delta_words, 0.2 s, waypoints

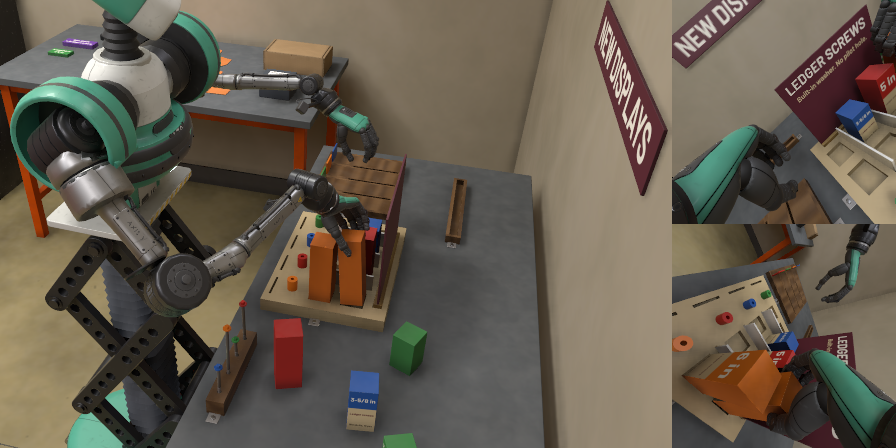R 72 847 1184, 46 87 -16, 17 9 98, 47, tips 15 14 124, 21 76 126, 4 76 125, -12 76 122, -28 72 109. L 100 823 1537, 22 97 -10, -88 24 41, 28, tips 15 -25 124, 21 -68 125, 4 -68 125, -12 -69 122, -28 -71 110. Base. Camera 1804, 3 56 83, 100 -5 0

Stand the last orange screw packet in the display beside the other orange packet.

R right 3 down 1 near 4 tipaway 2 tipleft 1 close 14t499522496i499487498m500492498r499497499l500500500 L right 0 close 1t501500500i500500500m500500500r500500500l500500500 B500500500
